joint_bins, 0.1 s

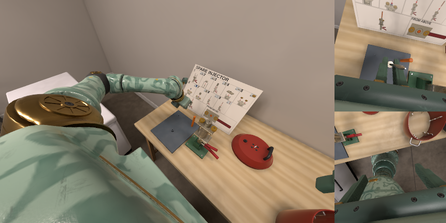R joints 145 42 -105 129 161 -101 111, 305 -149 430, -1 0 -100, 0 -100 0, 110. L joints 53 64 -61 117 69 -80 -105, 502 306 166, 50 -3 -86, -3 -100 2, 12. Torso joints 348. Base. Camera 117 56 622, 47 47 -75, 71 -70 0

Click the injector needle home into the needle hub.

128 128 128 128 128 128 128 255 136 122 127 141 138 106 148 0 128 128 128 128
